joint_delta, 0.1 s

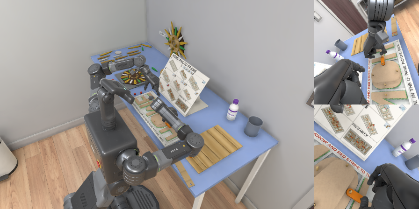R joints 85 2 -80 102 46 -101 88, 426 110 82, -1 2 -100, 100 7 -1, 16, tips 17 25 106, 17 69 107, 6 44 74, -10 40 66, -22 40 59. L joints 120 74 -97 108 122 -74 -30, 401 286 208, 0 0 -100, -42 91 0, 71, tips 15 12 123, 15 -104 124, 6 -44 74, -10 -40 66, -21 -39 60. Torso joints 275. Base. Camera -142 -688 1068, 39 65 -66, 86 -51 0

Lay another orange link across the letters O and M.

R504509500509505500502499t500499501i500500500m500500500r500500500l500500500 L498496499505499506504498t500498501i500502500m500500500r500500500l500500500 B500500500
